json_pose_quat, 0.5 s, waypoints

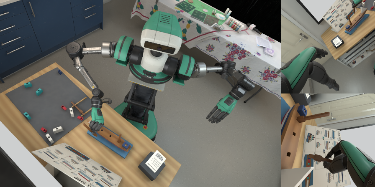R 545 -212 165, 68 -24 -69, 58 75 31, 0, tips 15 35 124, 16 56 125, 6 44 63, -10 42 56, -22 42 51. L 297 412 364, 0 0 -100, -87 49 1, 96, tips 15 12 123, 21 -106 124, 4 -106 125, -13 -107 122, -28 -104 102. Base. Camera 894 -8 1146, -59 -1 -81, -25 95 17
{"right": {"position": [0.545, -0.212, 0.165], "rotation": [0.394, 0.351, 0.849, 0.021], "gripper": 0.000, "thumb": [0.015, 0.035, 0.124], "index": [0.016, 0.056, 0.125], "middle": [0.006, 0.044, 0.063], "ring": [-0.010, 0.042, 0.056], "little": [-0.022, 0.042, 0.051]}, "left": {"position": [0.297, 0.412, 0.364], "rotation": [0.001, 0.504, -0.864, -0.003], "gripper": 0.096, "thumb": [0.015, 0.012, 0.123], "index": [0.021, -0.106, 0.124], "middle": [0.004, -0.106, 0.125], "ring": [-0.013, -0.107, 0.122], "little": [-0.028, -0.104, 0.102]}, "base": [0.000, 0.000, 0.000]}

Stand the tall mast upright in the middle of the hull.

{"right": {"position": [0.502, -0.115, 0.164], "rotation": [0.509, 0.153, 0.846, -0.043], "thumb": [0.016, 0.043, 0.122], "index": [0.017, 0.048, 0.123], "little": [-0.021, 0.042, 0.051]}}
